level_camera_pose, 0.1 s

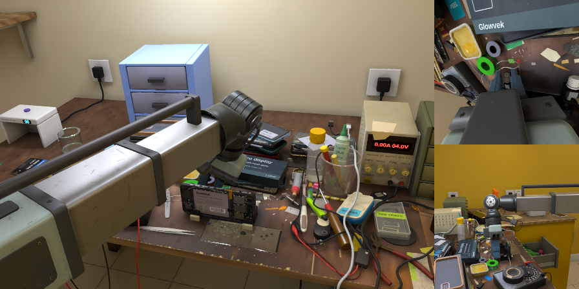R -53 489 659, -36 92 13, 87 38 -31, 21. Camera 512, -3 49 87, 100 6 0
R487622415464592513587538469021

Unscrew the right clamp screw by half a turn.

R488621415466593512588536469021
